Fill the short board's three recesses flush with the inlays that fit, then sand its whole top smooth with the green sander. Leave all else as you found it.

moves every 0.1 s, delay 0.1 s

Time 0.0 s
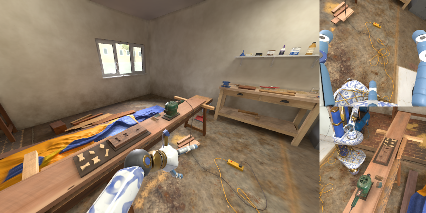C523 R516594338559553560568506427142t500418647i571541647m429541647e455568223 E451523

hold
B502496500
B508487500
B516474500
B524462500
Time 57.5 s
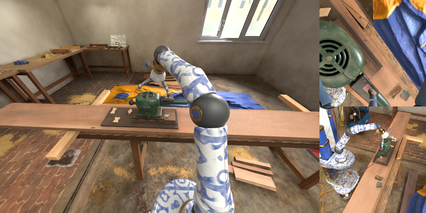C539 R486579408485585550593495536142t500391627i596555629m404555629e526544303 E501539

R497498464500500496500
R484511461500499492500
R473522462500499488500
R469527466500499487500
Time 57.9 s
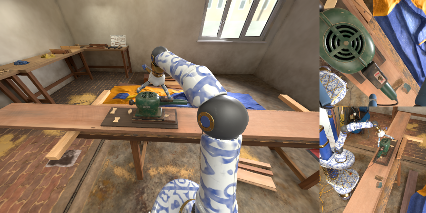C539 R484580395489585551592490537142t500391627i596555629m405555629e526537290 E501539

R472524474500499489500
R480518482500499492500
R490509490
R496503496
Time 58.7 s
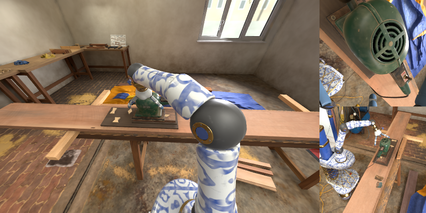C539 R473590383502586552589475538142t500391627i596555629m405555629e521536285 E501539

R501500500500500499500
hold
hold
hold
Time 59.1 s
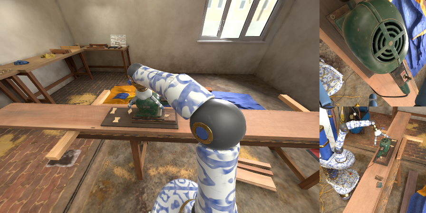C539 R473590383503586551589474538142t500391627i596555629m405555629e521536286 E501539

R500509506t500502501i497499501m502499501
R500519511t500508507i492495506m507496505
R501525514t500512510i489494508m511494508
R502524514t500512509i489494508m511494508e501506515
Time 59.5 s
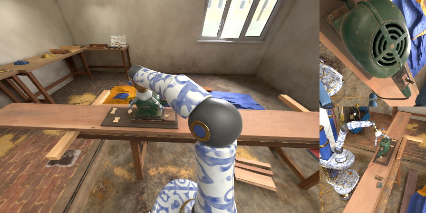C539 R473594385503586551589474538142t500394629i592553631m408553631e520537288 E501539

R502522514t500513509i491495507m509494507
R501518512500499500500t500511507i492495506m508495506
R499510506t500509507i489494508m511494508
Rt500508505i489494506m510494506
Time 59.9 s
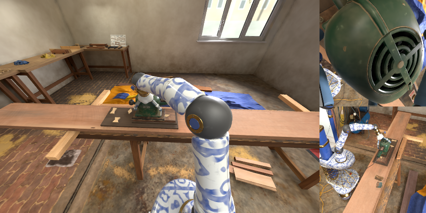C539 R474603390503586551589474538142t500410641i581547640m419546640e520540293 E501539

Rt500508504i500500499m511494505
Rt500503500i501500499m510494502
Rt500495497m509495501
Ri501500500m507496501
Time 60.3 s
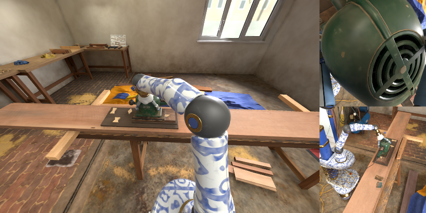C539 R473604391503586551588474539142t500418646i579546641m432539647e520540294 E501539

R500500500t500510503i483490507m517491504
Rt500529507i464479510m536479503
Rt500540507i449471508m551471497
Rt500536505m552471496
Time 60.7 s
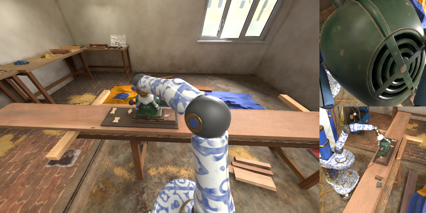C539 R474604391503586552588474539142t500419646i575543642m437536647e520540294 E501539

hold
hold
hold
hold
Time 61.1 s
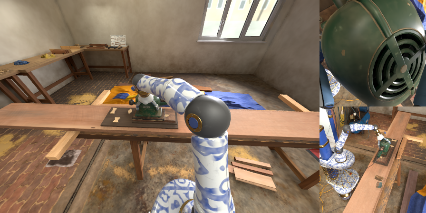C539 R474604391503586551588474539141t500421646i573543642m438535647e520540294 E501539

R494501500
R488501500
R479500500
R473500501i455469506m551471496
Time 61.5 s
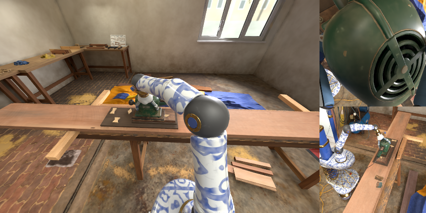C539 R472604391503586551588474539141t500422647i572545642m437536647e519540295 E501539

R474499501
R481497500
R494496500t499532504i457468506m552472496
R504496499
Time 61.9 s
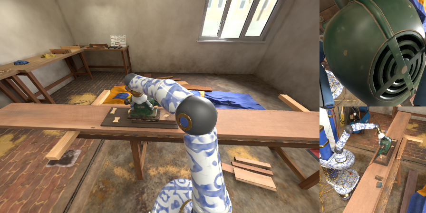C539 R464604391504586551589474538140t500422646i570545643m436536647e515543298 E501539

R515496499t499533504m553474496
R522497498t499534505i458471506m555474495
R524498499t499536505i456474506m552477495
R519499500t499537506i455476506m551478495
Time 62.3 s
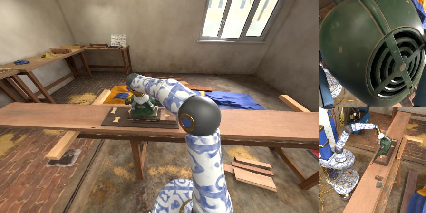C539 R468604390504586551588473539140t500418645i573540643m439532648e518541296 E501539

R507500500t499537506
R497501501t499537506
R487501501t499537506
R479500502t499537505
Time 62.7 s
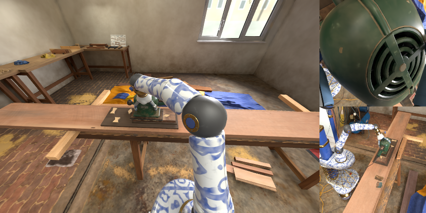C539 R471604390504586551588473539140t500419645i573541642m439533648e518540295 E501539

R477499502t498535505i456472507
R481498501t498533505i457469507
R494496500t498533505
R504496500t498533505
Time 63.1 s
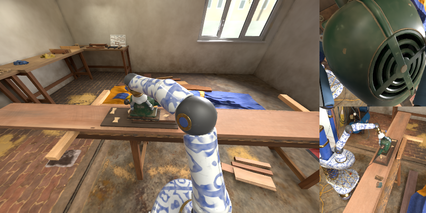C539 R464604391504586550589474538140t500422647i572544642m437535648e515543297 E501539

R515496499t498534504m553475495
R522497498t498535505m553476495
R524498499t498536505i454474506m552478495
R519499500t498537505m550479495
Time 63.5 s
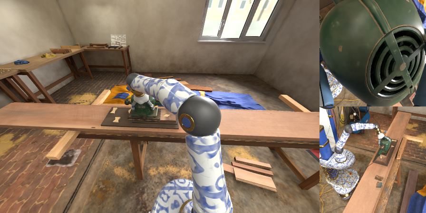C539 R468604390503586551588474539140t500418645i574540642m439532649e517541295 E501539

R507501500t498537505
R496501500t498537505
R487501501t498537505
R479500502t498536505m551477495
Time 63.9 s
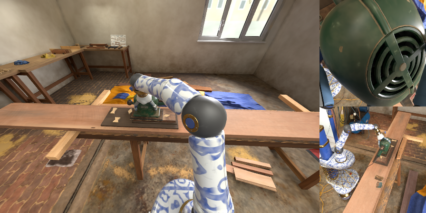C539 R471604390504586550588474539140t500420646i574541642m439533648e518540295 E501539

R477499502t498534505i454470507
R481497501t498533505i455468507
R493496500t498533505
R504496499t498533505m552477496
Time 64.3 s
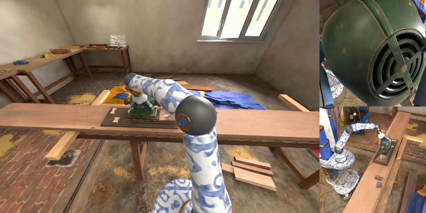C539 R464604391503586550589474539140t500421646i572544642m438534648e515543297 E501539

R515496499t498534504m553477495
R522497498t498535505m553478495
R524498499t498536505i453473506m551480495
R519499500t498536506m551480495
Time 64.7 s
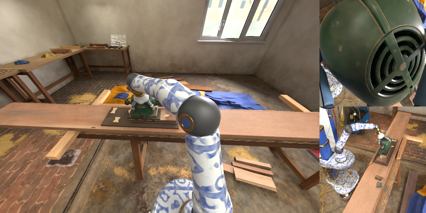C539 R468604390503586550588474539140t500419645i575540642m440532649e517541295 E501539

R507500500t498536505
R496501500t498536505
R487501501t498537505
R479500502t498536505i452472507
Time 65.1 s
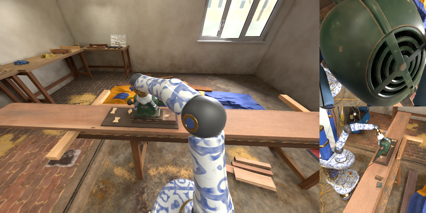C539 R471604390503586550588474539140t500420646i574541642m440533649e518540295 E501539

R476499502t498534505e493506509
R481497501t498533505i454468507
R494496500t497533504
R505496499t497533504
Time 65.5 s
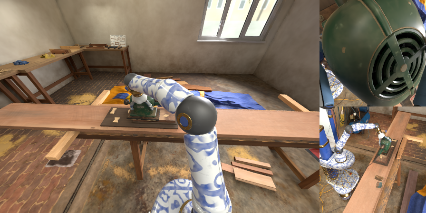C539 R464604391503587550589474539140t500421646i573544642m438535648e515543298 E501539

R515496499t497534505i453468506m553478495
R522497499t497534505
R524498499t497536505i452472506
R520499499t497536505
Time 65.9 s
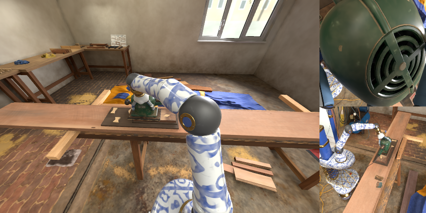C539 R468604391503586550588474539140t500419646i575540642m440533649e518541296 E501539

Rt497536505
R507499500t497536506m551480495
Rt498536506
Rt498537506i450474507
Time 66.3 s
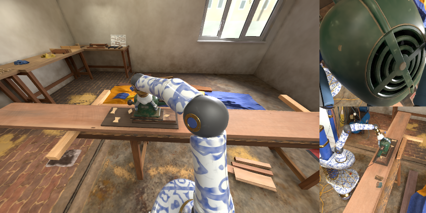C539 R472604390503586550588474539140t500419645i575540642m441533649e520540294 E501539

Rt498537506m550480495
Rt498537506
Rt498537506
Rt498537506
